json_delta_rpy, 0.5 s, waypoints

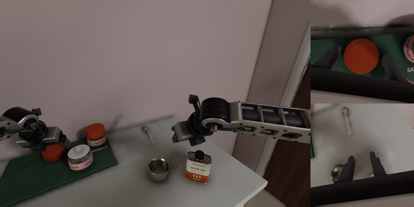R 510 -230 117, 64 5 -77, 8 -100 0, 36. L 679 235 47, 50 -3 -87, -7 -100 0, 97. Base. Camera 129 -26 425, 89 -26 -38, -28 -96 0

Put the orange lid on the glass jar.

{"right": {"position": {"x": -0.3, "y": 0.4, "z": -0.5}}, "left": {"position": {"x": 0.1, "y": 0.1, "z": -9.9}, "rotation": {"roll": -0.1, "pitch": -0.1, "yaw": 0.4}}, "base": {"forward": 0.2, "left": 0.3, "turn_left": 0.0}}
